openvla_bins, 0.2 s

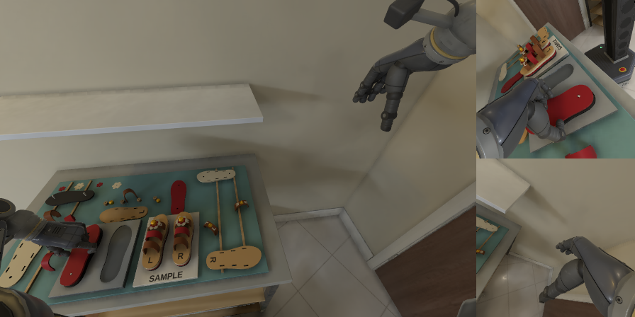R 279 -102 388, 0 73 68, 5 -68 73, 96, tips 15 -12 123, 21 106 124, 4 106 125, -13 107 122, -28 104 102. L -495 300 584, -3 77 64, -99 6 -12, 33, tips 15 -14 111, 15 -79 110, 6 -45 63, -10 -43 56, -22 -42 51. Base. Camera 669, 0 -73 -68

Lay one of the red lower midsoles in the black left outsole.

128 128 128 128 128 128 255 128 128 128 128 128 128 128 128 128 128 128 128 128 128 128 128 128 128 128 128 128 48 128 128 128 128 128 128 128 128 128 128 128 128 128 128 128 128 128 128
